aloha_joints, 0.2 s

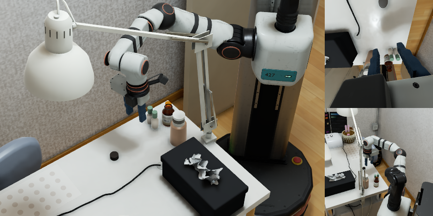R joints -11 119 71 -56 89 -163, 384 -431 140, 1 5 -100, -55 -83 -5, 44. Torso joints 577. Camera 1530 -209 1348, -70 -9 -71, -13 99 0
[-0.189, 2.084, 1.235, -0.974, 1.556, -2.852, 0.46, 0.577]

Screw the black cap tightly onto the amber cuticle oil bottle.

[-0.506, 2.174, 1.012, -0.797, 1.432, -2.906, 0.46, 0.577]
